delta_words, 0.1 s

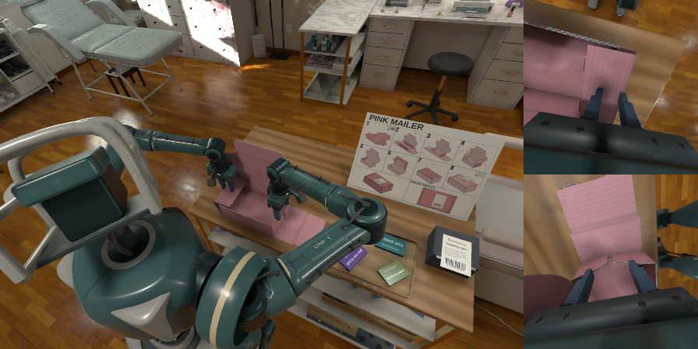R -11 816 553, 0 100 -1, -47 -1 -88, 62. L -217 807 664, 0 100 2, -88 -1 47, 29. Base. Camera 897, -8 74 66, 99 10 0

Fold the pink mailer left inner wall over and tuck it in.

R left 2 down 8 away 1 tipaway 0 close 8 L down 1 tipaway 0 B500500500
